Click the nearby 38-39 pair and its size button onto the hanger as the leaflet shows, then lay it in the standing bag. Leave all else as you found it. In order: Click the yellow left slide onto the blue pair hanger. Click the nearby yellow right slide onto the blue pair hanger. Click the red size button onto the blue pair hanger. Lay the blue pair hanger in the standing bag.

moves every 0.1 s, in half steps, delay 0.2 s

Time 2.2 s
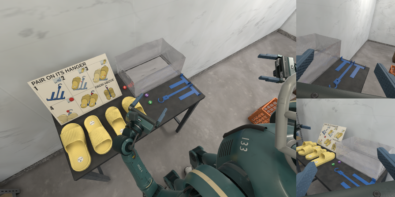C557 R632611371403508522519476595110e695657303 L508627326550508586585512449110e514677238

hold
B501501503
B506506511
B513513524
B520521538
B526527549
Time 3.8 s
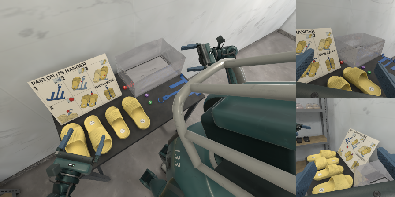C557 R538611377402508481479476595110e622657341 L443627286511508599599512488110e483677208

hold
hold
hold
hold
hold
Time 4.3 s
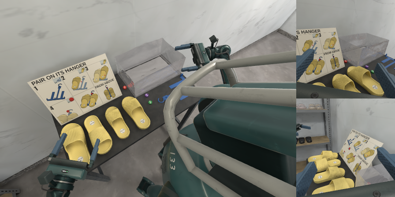C557 R536611377402508480478476595110e621657342 L442627285510508599599512489110e483677207

R484504504493500497500 L491500486
R465508510487500495500 L478500468
R444512515482498492500 L463502447
R426516517475498489500 L452502431
R412522518470498486500 L445502420e477484470
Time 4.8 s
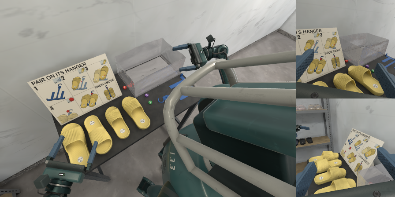C557 R529612379403510478477485596110e621654346 L437627278510508599599512489110e481675204

R405526517467500483500 L442502417e475482471
R400528510469500480500 L445500422e473480471
R400532504473502480500 L453500431e475480473
R416532499479504480500 L467500452e481486482
R431528495483504481500e482418555 L479500472e490490490
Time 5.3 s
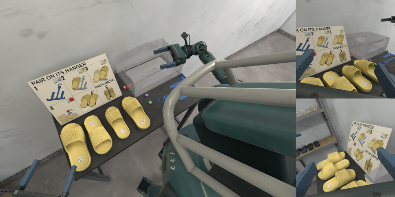C557 R506619382405517474476513596110e617639365 L424627259510507599599512489110e475671196

R439524491486502483497e479406554 L488500482e492492494
R445524492488504484500e471426544 L493502487
R451524493493504485500e464470531 L497500495
R457524489493504485500e456506522
R456522487493504485500e448534516
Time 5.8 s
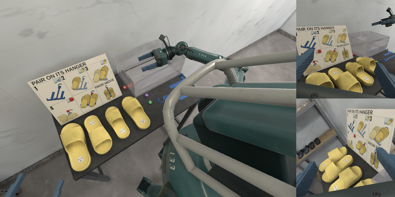C557 R488626380408530473482530594107e610621377 L420627252510507599599512489110e473669194

R444530480492506481500e436542517
R427542469492508473500e412542520
R417550459493512469500e393538518
R416552455495514468500e389538509
R423554450497516468500
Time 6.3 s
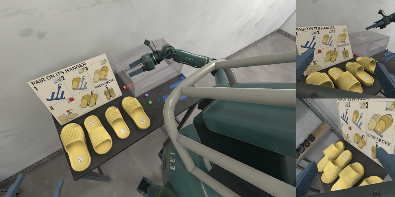C557 R470637373415547477497540592107e589631382 L420627252510508599599512489110e473669194

R428554447499518467500
R432554446501520469500
R438554442501522469500
R442552441502522471500
R446552441504522472500
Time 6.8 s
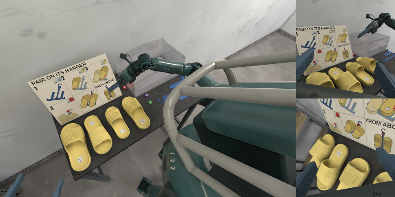C557 R451652359430570490525538589107e558638379 L420627252510508599599512489110e473669194

R449552438504524472500
R453550437506524472500
R457548436506526474497
R459548436507526476500
R462548433507526476500
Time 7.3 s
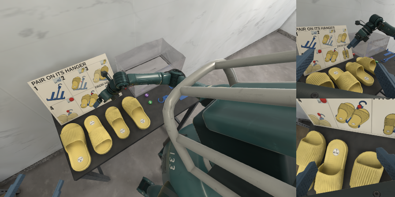C557 R438665344448585506550525583106e531639366 L420627252510508599599512489110e473669194

R462546433507528478500
R465544436508526480500
R470540441506524480500
R476532450505520485500e448474426
R483524463504514489500e464468449
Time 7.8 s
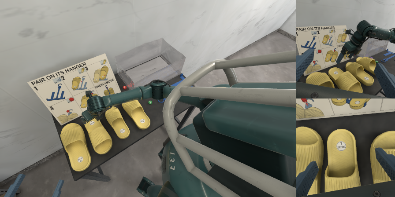C557 R428677327470593522573507568104e510636343 L420627252510508599599512489110e473669194

R491512479503508493500e479476470 L500500500
R496504493
hold
hold
hold
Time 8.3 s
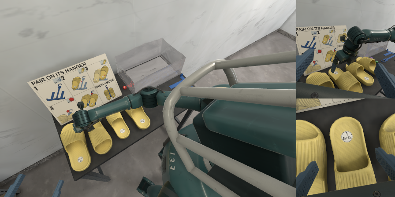C557 R424682320480594527580500561104e504631335 L420627252510508599599512489110e473669194

R499514506
R500528510500502500500
R501546512500504502500
R502560510
R502566508
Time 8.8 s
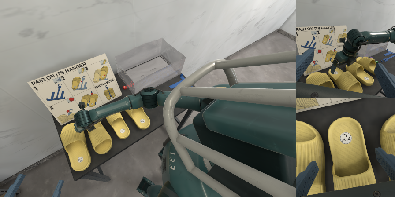C557 R424687322479594527580500560104e505633334 L419627252510508599599512489110e473669194

R500564500
R500550498500500500500e498506484
R500532500e496498493
R498514500
hold
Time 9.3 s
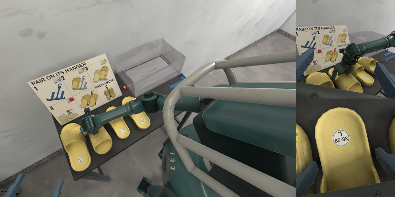C557 R425702323479594528580500559104e506637331 L420627252510508599599512489110e473669194

hold
R502500500500500500460
R500500502500500500460
R500500502500500500460
R500498500500500500460
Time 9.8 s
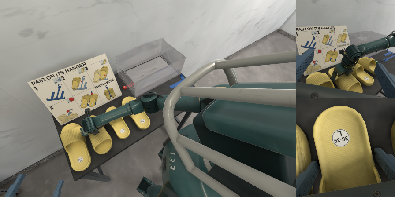C557 R425703323479594528580500560093e506637331 L420627252510508599599512489110e473669194

R500500498500500500490
R500500498500500500490
R500500500500500500490
R500500500498500500490
R500500500498500500490
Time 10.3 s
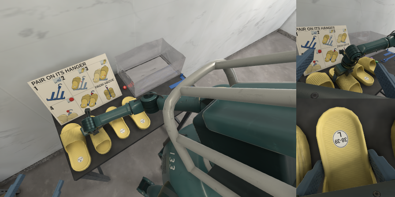C557 R425702322479594528580500560075e506637331 L419627252510508599599512489110e473669194

R500500500500500500490
R500500500500500500490
R500500500500500500490
R500500500500500500490
R500500500500500500490
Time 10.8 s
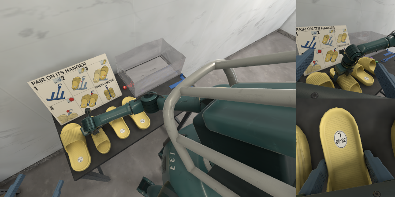C557 R425702323479594527580500560063e506637331 L419627252510508599599512489110e473669194

R500500500500500500490
R500500500500500500490
R500496500500500500490
R500482500500500500490
R500462500500500500490
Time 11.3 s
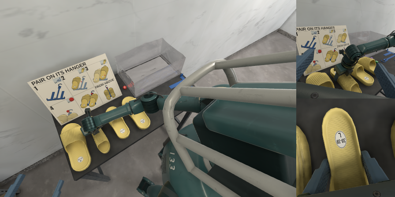C557 R425702322479594527580500560055e506637331 L419627252510508599599512489110e473669194

R500436500500500500490
R502416502500502500500
R514406507500506500500
R532408515500510500500
R558432530500516498500
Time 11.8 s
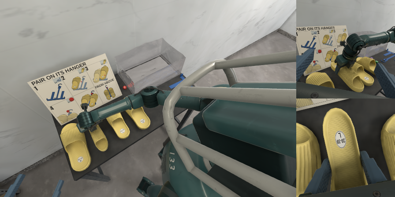C557 R426684323479594528581501558053e506631338 L419627252510507599599512489110e473669194

R582462543500524498500
R595486548500528498500
R599498549500530498500e556504575
R599506547502530498500e556482575
R601506549502530498500e558470573
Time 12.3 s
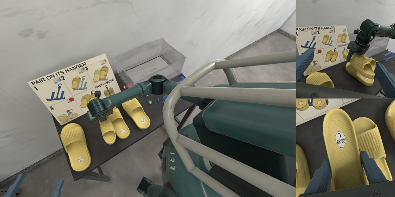C557 R447674333485594531592501540053e517631357 L420627252510507599599512489110e473669194

R601506549500530498500e563472568
R601506549497530497500e568476563
R601506547500530498500e570476556
R601506547500530498500e575478551
R601506547500530498500e580486543
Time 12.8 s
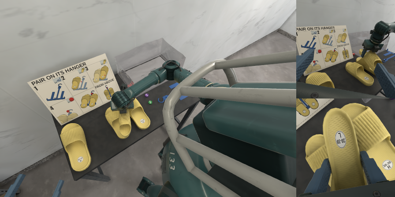C557 R477676347495594535599501511053e535624375 L419627252510507599599512489110e473669194

R601506547500532498500e584494536
R601506549500532498500e591494533
R599504547500530498500
R600506545500528498500
R600506545500530498500
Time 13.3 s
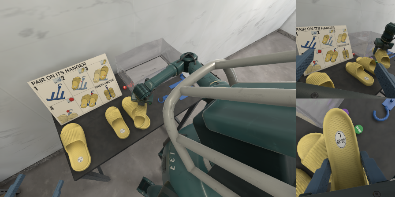C557 R504677360505594534598501482053e558621385 L419627252510507599599512489110e473669194

R598504545500530498500
R598504545500530500500
R597504546500528500500
R598504545500528498500
R597504546500530498500
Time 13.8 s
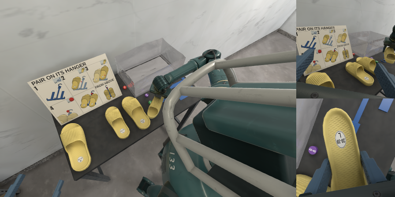C557 R531678373514594531590501457053e588616386 L420627252510507599599512489110e473669194

R597502546500530500500
R598502543500528500500
R598504543500528500500
R596504544500530500500
R595502546500530500500
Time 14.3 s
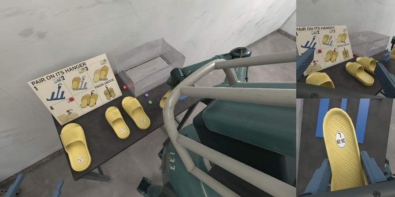C557 R555679384522594527576501436053e614605377 L420627252510507599599512489110e473669194

R597504546500528500500
R594506542500528500500
R580524535500524500500
R560542528500518500500e511498487
R532548515500510500500
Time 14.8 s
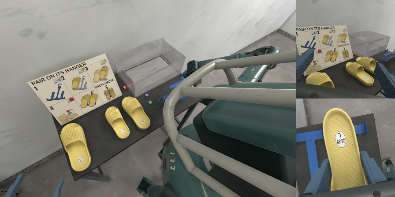C557 R581682395528594520557501418053e628594365 L420627252510507599599512489110e473669194

R509542504
R500530498
R498520498500500500490
R498514500500500500490
R500512500500500500490
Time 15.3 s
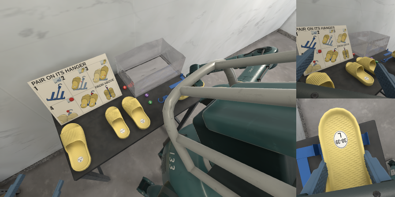C557 R585692397529594519553501415067e627597367 L419627252510508599599512489110e473669194

R500508500500500500490
R500502500500500500490
R500500500500500500490
R500498500500500502490
R500498498500500502490
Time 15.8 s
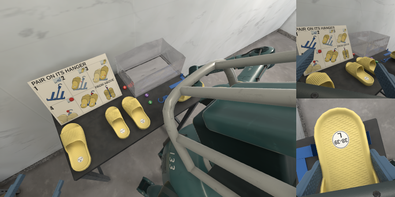C557 R585694397529594519553500415084e626597368 L420627252510508599599512489110e473669194

R500500498498500500490
R500500500498500500490
R500500500500500500490
R500498500500500500490
R500502500
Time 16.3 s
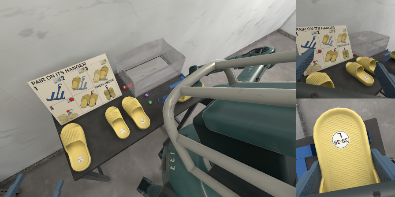C557 R585694397528594519553501415088e626597368 L420627252510508599599512489110e473669194

R502516502
R506532501
R504540499
R500542500
R500538498
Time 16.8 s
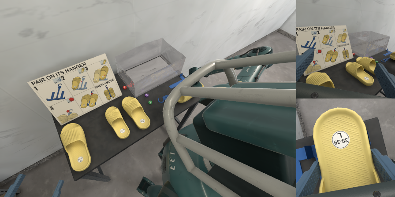C557 R586700397529594518553500415089e624599370 L420627252510508599599512489110e473669194

R500536500
R500538500
R500536500
R500522500
R500506500500500500500
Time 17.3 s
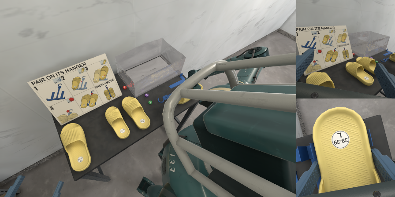C557 R586702397529594519553501415089e622600371 L419628251510507599599512489110e474669194

R498494500
R498484500
R500484500
hold
R500508500
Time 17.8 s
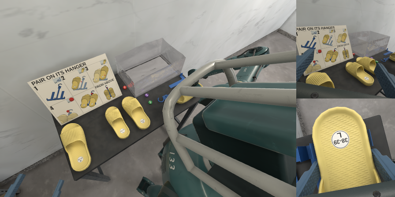C557 R586700397529594519553500415089e623599370 L419627252510507599599512489110e473669194

R500516500500500500510
R500512500500500500509
hold
hold
hold
